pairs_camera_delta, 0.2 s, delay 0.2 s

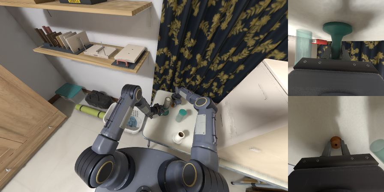R 310 91 995, -1 65 76, 30 73 -62, 30. L 206 117 920, 78 -5 63, -50 -67 55, 31. Base. Camera 842, 0 -64 -77

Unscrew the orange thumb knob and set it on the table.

R: position x=-1 y=+1 z=+1 rotation rx=+0.4 ry=+0.3 rz=-0.3 grip=+24 | L: position x=+0 y=+2 z=+2 rotation rx=-0.1 ry=-0.1 rz=+0.0 grip=-31 | base forward=+0 left=+0 turn_left=+0.0
